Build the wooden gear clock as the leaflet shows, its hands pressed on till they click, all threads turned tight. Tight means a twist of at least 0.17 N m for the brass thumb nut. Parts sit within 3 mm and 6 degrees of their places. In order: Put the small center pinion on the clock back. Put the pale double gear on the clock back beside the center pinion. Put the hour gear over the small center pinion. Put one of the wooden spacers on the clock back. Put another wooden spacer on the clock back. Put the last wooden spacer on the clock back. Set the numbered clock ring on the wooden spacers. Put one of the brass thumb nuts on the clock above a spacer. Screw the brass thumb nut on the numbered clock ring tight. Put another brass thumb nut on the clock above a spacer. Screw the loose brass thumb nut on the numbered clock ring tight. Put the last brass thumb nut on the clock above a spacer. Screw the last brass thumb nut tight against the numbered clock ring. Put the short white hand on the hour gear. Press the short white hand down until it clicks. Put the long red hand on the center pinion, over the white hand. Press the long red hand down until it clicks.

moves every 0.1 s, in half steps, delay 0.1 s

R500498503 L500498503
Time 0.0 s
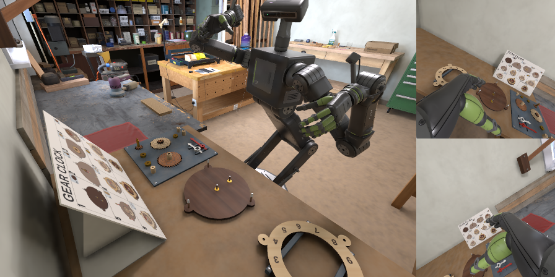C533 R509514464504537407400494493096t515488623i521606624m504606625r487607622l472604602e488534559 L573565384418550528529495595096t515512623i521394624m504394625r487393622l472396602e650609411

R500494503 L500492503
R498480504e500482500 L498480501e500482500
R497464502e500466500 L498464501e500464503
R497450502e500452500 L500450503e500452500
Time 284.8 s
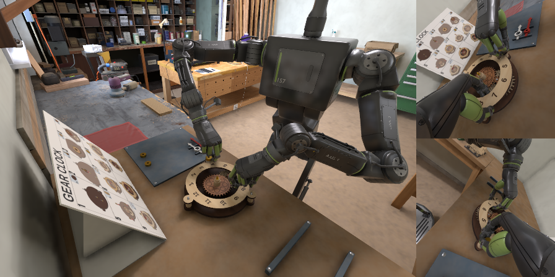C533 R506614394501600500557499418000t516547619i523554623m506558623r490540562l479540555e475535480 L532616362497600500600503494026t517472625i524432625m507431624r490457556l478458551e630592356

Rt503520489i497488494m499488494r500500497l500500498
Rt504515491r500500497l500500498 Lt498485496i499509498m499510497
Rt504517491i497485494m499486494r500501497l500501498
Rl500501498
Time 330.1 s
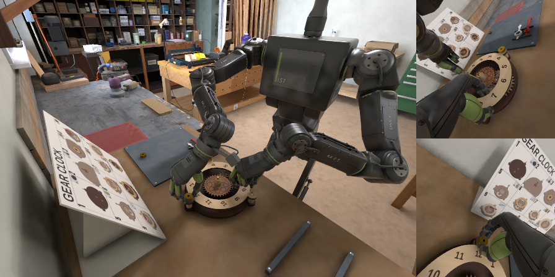C533 R487613345500600499404500472017t515528624i524558625m506560625r490541556l478541551e504555427 L533616362497600499600503494026t515473624i524433625m506432625r490457556l478458551e630592356

R507500502502566499500r499502499
R505498504502548499500t501508498i499496499m500495498r500501500
R505498504502528499500t499500500i500499500m500499500r500499500
Rt500498500i500502500m500502500
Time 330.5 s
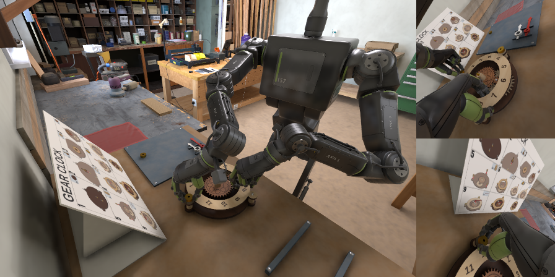C533 R488613345499600500401499514017t515527624i525559626m507561625r490543556l478542551e516554418 L533616362497600499600503494026t515473624i524433625m506432625r490457556l478458551e630592356

R505500506500498500500t500496500i500504500m500504500
R502500506500484500500t501493500i500510499m500508499r500499502l500499501
R502500506499466498500t501497500i500511499m500508499r500499504l501498505e453502530
R499498506499444498500t501500500i499507500m500505500r500499507l500499504
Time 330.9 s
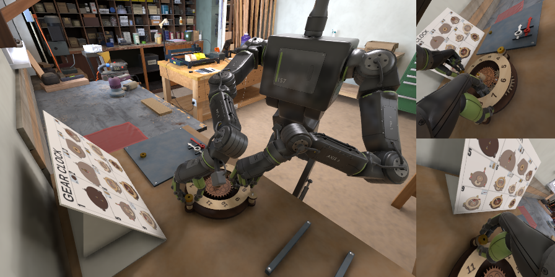C533 R488613345499600500400499508030t515522624i525567625m507568625r490541557l478541551e512554421 L533616362497600499600503494026t516473624i524433625m506432625r490457556l478458551e630592356

R499498506500426500500t500502500i499502500m500501500l500499502
R498498504500414500500i499499500r500500504l500499504
R501498504500404497500l501499504e434496566
R502498503500400497500r500500502l501500504
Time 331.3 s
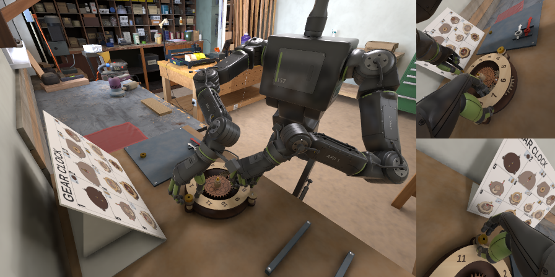C533 R488613345500600500412500453032t515523624i524571625m507570625r490540564l478539557e496554435 L533616362497600499600503494026t516473624i524433625m506432625r490457556l478458551e630592356

R501496502499398498500
R501496502497404500500e467486542
R498496501497416500500
R497494500499426498500
